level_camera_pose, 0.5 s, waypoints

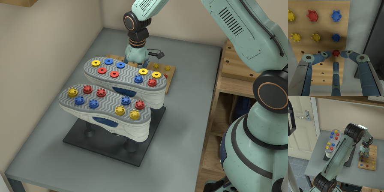R -17 847 997, 0 100 1, -72 0 -70, 30, tips 0 -23 146, 19 11 146, -20 12 146. Base. Camera 895, 1 70 72, 100 -1 0
R496712499500600501428500430030t500500500i500500500m500500500 B500500500

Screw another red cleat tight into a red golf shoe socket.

R496717499500600500427500432029i500499500
